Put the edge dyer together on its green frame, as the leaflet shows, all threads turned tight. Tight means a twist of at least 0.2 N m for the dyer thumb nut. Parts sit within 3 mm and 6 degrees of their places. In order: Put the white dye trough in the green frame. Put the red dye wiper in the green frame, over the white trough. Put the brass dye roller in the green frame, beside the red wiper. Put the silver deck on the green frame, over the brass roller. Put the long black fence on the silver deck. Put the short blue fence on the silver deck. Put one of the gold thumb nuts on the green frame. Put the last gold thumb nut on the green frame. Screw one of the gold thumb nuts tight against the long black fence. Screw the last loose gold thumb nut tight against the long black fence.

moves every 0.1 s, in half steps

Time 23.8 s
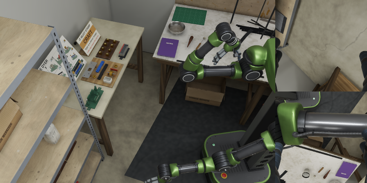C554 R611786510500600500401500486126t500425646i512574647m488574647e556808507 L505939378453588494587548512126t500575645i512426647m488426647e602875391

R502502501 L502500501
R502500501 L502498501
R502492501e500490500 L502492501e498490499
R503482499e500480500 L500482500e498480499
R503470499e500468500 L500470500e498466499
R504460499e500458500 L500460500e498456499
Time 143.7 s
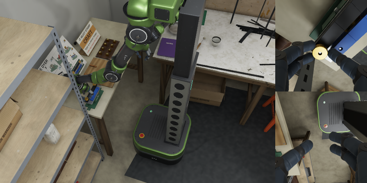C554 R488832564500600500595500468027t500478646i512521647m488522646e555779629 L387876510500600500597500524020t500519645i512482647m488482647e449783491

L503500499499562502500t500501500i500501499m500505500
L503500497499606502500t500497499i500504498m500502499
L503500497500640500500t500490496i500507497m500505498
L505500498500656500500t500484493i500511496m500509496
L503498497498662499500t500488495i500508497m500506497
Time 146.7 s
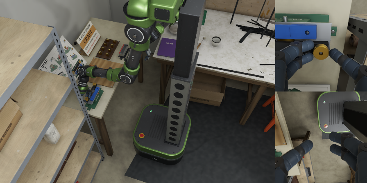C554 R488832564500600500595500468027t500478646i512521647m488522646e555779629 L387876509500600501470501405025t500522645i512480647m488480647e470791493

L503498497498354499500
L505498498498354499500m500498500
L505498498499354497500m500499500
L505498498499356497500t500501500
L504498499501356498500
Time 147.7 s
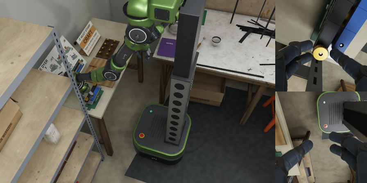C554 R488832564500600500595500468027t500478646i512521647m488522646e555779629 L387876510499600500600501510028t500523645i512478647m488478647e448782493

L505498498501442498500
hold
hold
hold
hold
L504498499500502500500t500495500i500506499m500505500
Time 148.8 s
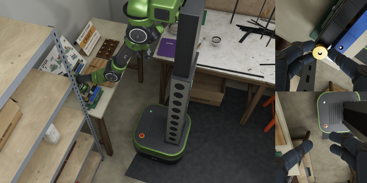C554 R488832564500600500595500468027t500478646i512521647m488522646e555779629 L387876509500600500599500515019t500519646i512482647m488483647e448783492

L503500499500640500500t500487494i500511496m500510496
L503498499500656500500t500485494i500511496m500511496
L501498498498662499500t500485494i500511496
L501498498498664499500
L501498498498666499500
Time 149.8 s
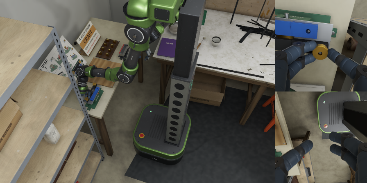C554 R488832564500600500595500468027t500478646i512521647m488522646e555779629 L387876509501600501459502409016t500518645i512484646m488485646e470790493

L501498503499656504500
L501498503501648504500
L502498501501616504500
L502498501501572504500
hold
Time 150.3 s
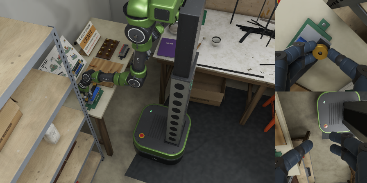C554 R488832564500600500595500468027t500478646i512521647m488522646e555779629 L386876509501600500403501476016t500518645i512484646m488485646e482793487

hold
Lt500488495i500508497m500507497
Lt500490496i500507498m500506498
Lt500493498i500505499m500504499
L503498499502496501500t500498500i500502500m500502500
L503498499500484500500t500501500i500500499m500499500
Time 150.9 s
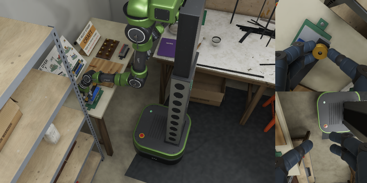C554 R488832564500600500595500468027t500478646i512521647m488522646e555779629 L386876510500600500402500480017t500518645i512483646m488484646e483793486

L503500499500448500500t500502500i500498500m500498500
L503500499500410500500t500503499i500497499m500497499
L503500499500378500500
L501500496500362500500i500498500
L501498496497356501500m500499500
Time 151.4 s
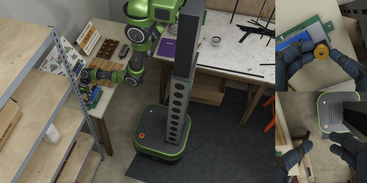C554 R489832564500600500595500468027t500478646i512521647m488522646e555779629 L387876509501600501429501430024t500522645i512480646m488481646e476792490

L501498496497356501500
L503498497498356499500i500499500m500498500
L503498497498356499500t500501501m500498501
L505498498499356497500m500498501
L504498499499356497500i500499501
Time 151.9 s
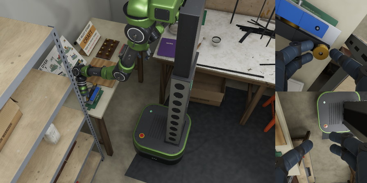C554 R488832564500600500595500468027t500478646i512521647m488522646e555779629 L387876509499600501520501402026t500523645i512479646m488479646e460787496

L504498499499356497500m500499500
L504498499501356498500
L505498498500356500500
L505498498500356500500
L504498499501356498500
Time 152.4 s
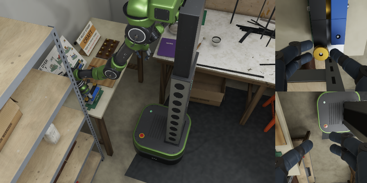C554 R488832564500600500595500468027t500478646i512521647m488522646e555779629 L387877510499600500593501463027t500523645i512478647m488478647e448782495

L504498499501362498500
L504498499501398498500
hold
hold
hold
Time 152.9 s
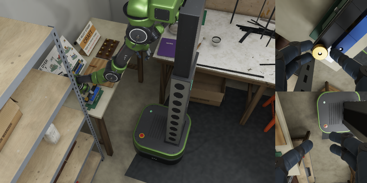C554 R488832564500600500595500468027t500478646i512521647m488522646e555779629 L387876510500600500597500525027t500523645i512478647m488478647e449783491

hold
hold
L503498499500502500500t500495500i500506500m500505500
L503498499500504500500
L503498499500510500500i500506500m500505500
L504498499500522500500i500506499m500505500
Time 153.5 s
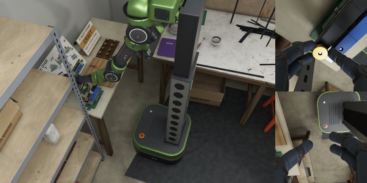C554 R488832564500600500595500468027t500478646i512521647m488522646e555779629 L387876510500600500597500525020t500520645i512482647m488481647e448783491

L503498497500562500500t500497499i500503499m500502499
L503500497500604500500t500491497i500507497m500506498
L503500497500640500500t500485494i500511496m500510496
L503498497500656500500t500483493i500512495m500510496
L503498499500662500500i500512495m500510496
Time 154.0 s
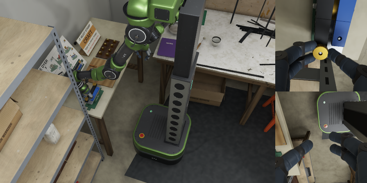C554 R488832564500600500595500468027t500478646i512521647m488522646e555779629 L387877509499600500591501459016t500518645i512484647m488484646e448782495

L503498499498664499500
L501498498498664499500
L501498498497664501500
L501496498499664502500
L502496501499664502500
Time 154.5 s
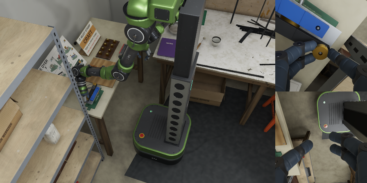C554 R488832564500600500595500468027t500478646i512521647m488522646e555779629 L387877509500600501503501400016t500518645i512485646m488484646e462788495

L500496500499664502500
L502498501499662502500
L502498501499656502500
L502496501501648504500
L500496500501614504500
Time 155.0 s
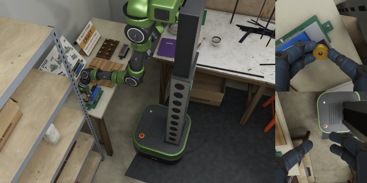C554 R488832564500600500595500468027t500478646i512521647m488522646e555779629 L387877509502600500412502452016t500518645i512485646m488484646e479792488

L500496500501570504500
hold
hold
hold
hold
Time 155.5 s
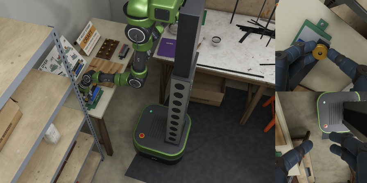C554 R488832564500600500595500468027t500478646i512521647m488522646e555779629 L386877509500600500402500480016t500517645i512484646m488484646e483793487

L503496499502496501500t500490496i500509497m500508498
L503496499502486501500t500497499i500503499m500502499
L503498499502452501500t500501500i500499500m500499500
L503498499500414500500t500502500i500498500m500498500
L503498497500380500500t500503500i500497500m500497500
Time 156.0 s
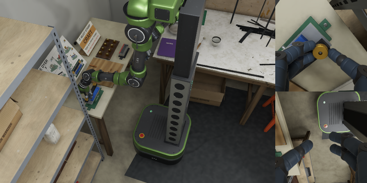C554 R489832564500600500595500468027t500478646i512521647m488522646e555779629 L387876509501600501411501454021t500520645i512482647m488482646e481793487

L503498497498364499500
L503500497497358501500i500498500
L503500499497356501500i500497500
L503500497498356499500t500501500m500499500
L503498497498354499500m500499500
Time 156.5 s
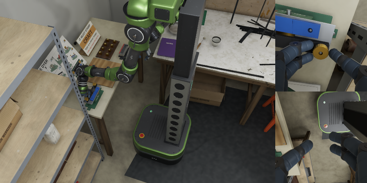C554 R488832564500600500595500468027t500478646i512521647m488522646e555779629 L387876509499600501488501401025t500522645i512479647m488480646e467790494

L505498498499354497500t500501500m500499500
L505498498499356497500m500499500
L505498498501356498500m500499500
L505498498501356498500
L504498499500356500500
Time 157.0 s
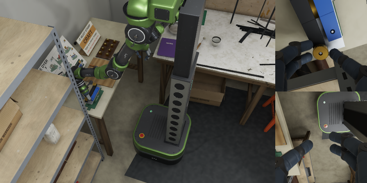C554 R488832564500600500595500468027t500478646i512521647m488522646e555779629 L387876509499600501577501436027t500522645i512478647m488478647e451784497

L504498499499356497500t500501500
L504498499501356498500
L504498499501360498500
L504498499501396498500
L504498499501438498500
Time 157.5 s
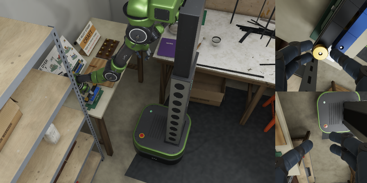C554 R488832564500600500595500468027t500478646i512521647m488522646e555779629 L387876510500600500598500520028t500523645i512478647m488478647e448783492

L504498499
hold
hold
hold
L503498499500502500500t500496500i500505500m500505500
L503498497500504500500
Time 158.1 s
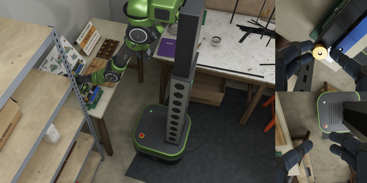C554 R488832564500600500595500468027t500478646i512521647m488522646e555779629 L387876510500600500597500526024t500522645i512480647m488480647e449783491

L503498499500510500500i500505500
L504498499500522500500t500496500i500506500m500505500
L504500499499562502500t500496501i500506500m500505500
L503500497499606502500t500500501i500501499m500501500
L503500497500640500500t500494497i500505497m500504498
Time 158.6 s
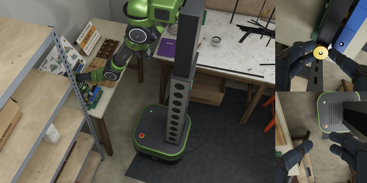C554 R488832564500600500595500468027t500478646i512521647m488522646e555779629 L387876509499600500599501490019t500520646i512483647m488484647e448782493

L503500497500656500500t500488494i500509495m500508496
L503498497498662499500t500484492i500513495m500511495
L503498497498664499500t500485494i500512496m500510496
L503496499498664499500
L501496498498664499500
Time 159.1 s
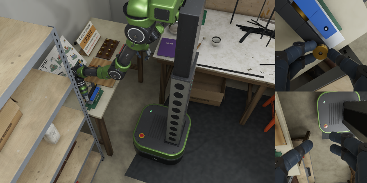C554 R488832564500600500595500468027t500478646i512521647m488522646e555779629 L387877509500600501535501406016t500518644i512484646m488485646e455785497

L501496498498664499500i500512496
L501498498497664501500
L501496498499664502500
L503496499499662502500
L502496501499654502500
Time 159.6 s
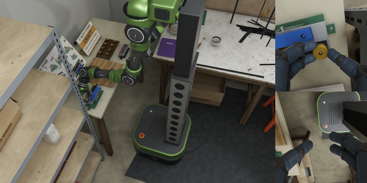C554 R488832564500600500595500468027t500478646i512521647m488522646e555779629 L387877509502600501431502428016t500518644i512484646m488485646e473791491

L502498501499646504500
L500496500501614504500
L501496498501570504500
hold
hold
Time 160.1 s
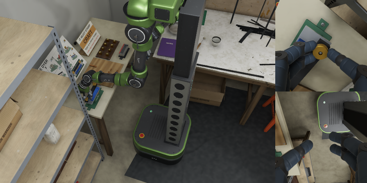C554 R489832564500600500595500468027t500478646i512521647m488522646e555779629 L386876509500600500402500480016t500518644i512484646m488485646e483793486

hold
hold
L501496498500496500500t500490497i500509497m500507498
L501496498500486500500t500497499i500503499m500502499
L501498498500452500500t500501500i500499500m500499500
L503498499500412500500t500502500i500498500m500498500
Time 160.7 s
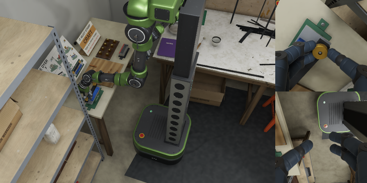C554 R488832564500600500595500468027t500478646i512521647m488522646e555779629 L386876509500600500403500477017t500518645i512483647m488483646e482793487

L503500497500380500500t500504500i500497500m500498500
L503500497499364502500
L503500497499358502500
L503498499497356501500i500497500m500498500
L503498497498356499500m500497500
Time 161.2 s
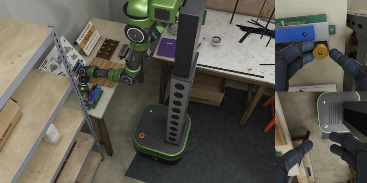C554 R488832564500600500595500468027t500478646i512521647m488522646e555779629 L387876509500600501460501409024t500522645i512480647m488481647e470791492

L505498498498356499500
L505498498499356497500
L504498499499356497500
L504498499501354498500t500501501
L505498498501356498500
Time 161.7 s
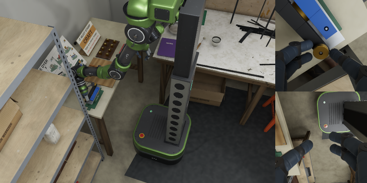C554 R488832564500600500595500468027t500478646i512521647m488522646e555779629 L387876509499600500554501416027t500523645i512478647m488478647e454785497

L505498498501356498500
L505498498501356498500
L504498499501356498500
L504498499501360498500
L504498499501394498500
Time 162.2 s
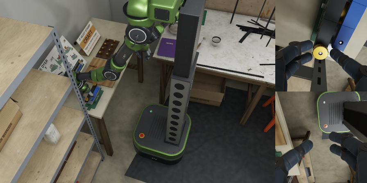C554 R488832564500600500595500468027t500478646i512521647m488522646e555779629 L387876510499600500600501499028t500523646i512478647m488478647e448782493

hold
hold
hold
L502498501500498500500
hold
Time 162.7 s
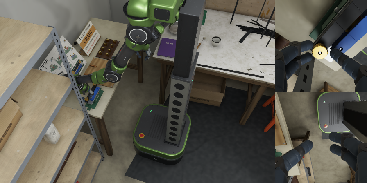C554 R488832564500600500595500468027t500478646i512521647m488522646e555779629 L387876510500600500597500526028t500523646i512478647m488478647e449783491

hold
hold
L504500499500502500500t500494500i500506500m500505500
L504500499500506500500
L504500499500510500500t500494500i500506500m500505500
L503500499500522500500t500494500i500506500m500505500
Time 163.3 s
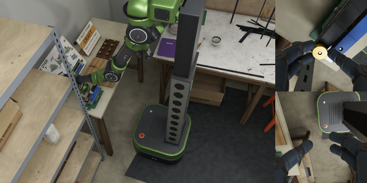C554 R488832564500600500595500468027t500478646i512521647m488522646e555779629 L387876510500600500597500524019t500519646i512482647m488482647e448783491

L503500497499560502500t500496498i500504498m500502499
L503500497499606502500t500490496i500508497m500507498
L503500497499640502500t500484493i500512495m500510496
L503498497500656500500t500483493i500513495m500511496
L501498496498662499500t500483493m500511496
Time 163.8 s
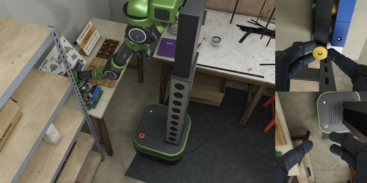C554 R489832564500600500595500468027t500478646i512521647m488522646e555779629 L387877509499600500591501459016t500517645i512484647m488484646e448783495

L501498496498664499500
L499498497498664499500
L501498498498664499500
L501498498498664499500
L500498500497664501500
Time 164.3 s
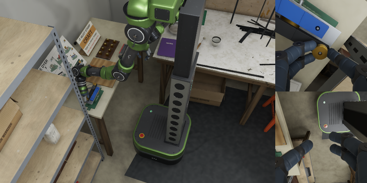C554 R489832564500600500595500468027t500478646i512521647m488522646e555779629 L387877509500600501514501401016t500517645i512484647m488484646e462788495

L500498500499664502500
L500498500499662502500
L500498500499654502500
L502498501501646503500
L500496500501614504500
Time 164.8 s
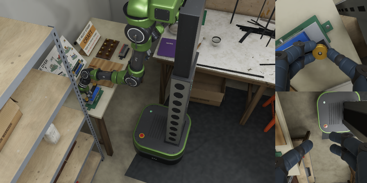C554 R488832564500600500595500468027t500478646i512521647m488522646e555779629 L386877509502600500413502451016t500517645i512484647m488484646e479792488

L500496500501570504500
L500496500501532504500
hold
hold
hold
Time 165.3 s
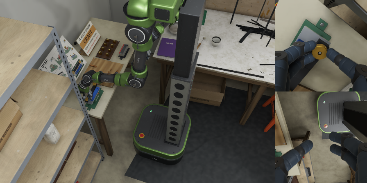C554 R488832564500600500595500468027t500478646i512521647m488522646e555779629 L386876509500600500402500481016t500517645i512484647m488484646e483793486

L503498499500496500500t500489496i500510497m500509497
L503498499500486500500t500497499i500503499m500503499
L504498499501450498500t500501500i500499500m500499500
L504498499500412500500t500502500i500498500m500498500
L504498499500380500500t500503500i500497500m500497500
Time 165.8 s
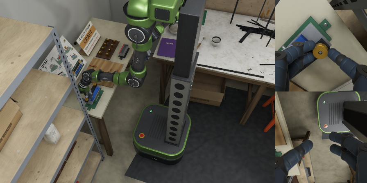C554 R489832564500600500595500468027t500478646i512521647m488522646e555779629 L386876509501600501411501454020t500520646i512482647m488482647e481793487

L503500497499364502500t500503500i500496500m500496500
L503500497499358502500m500497500
L503500497499356502500
L503498497498356499500t500501500
L503498497499356497500
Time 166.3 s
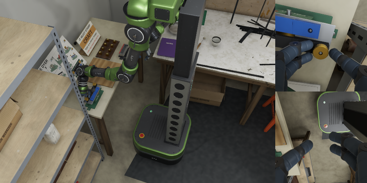C554 R488832564500600500595500468027t500478646i512521647m488522646e555779629 L387876509499600501488501401026t500522646i512478647m488479647e467790494

L503498497499356497500
L505498498499356497500t500501500
L505498498499354497500
L507498498501356498500
L504498499501356498500
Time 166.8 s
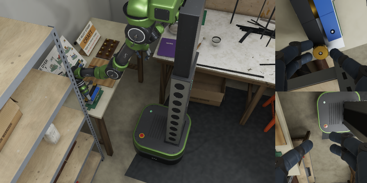C554 R488832564500600500595500468027t500478646i512521647m488522646e555779629 L387876509499600500577501436027t500523646i512478647m488478647e451784497

L504498499501356498500
L503498499501356498500
L504498499501360498500
L504498499501394498500
hold
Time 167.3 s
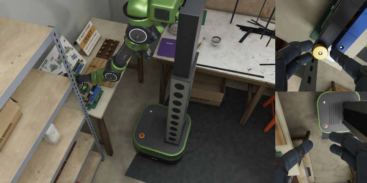C554 R488832564500600500595500468027t500478646i512521647m488522646e555779629 L387876510500600500598500520027t500523646i512478647m488478647e448783492

hold
hold
L504498499500498500500
hold
hold
L503500499
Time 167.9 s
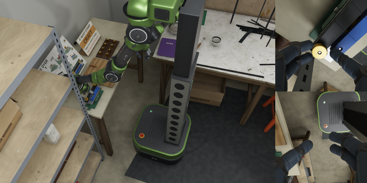C554 R488832564500600500595500468027t500478646i512521647m488522646e555779629 L387876510500600500596500526027t500523646i512478647m488478647e449783491

hold
hold
hold
L503498499500502500500t500494500i500506500m500505500
L503498499500504500500
L503498499500510500500t500494500i500506500m500505500
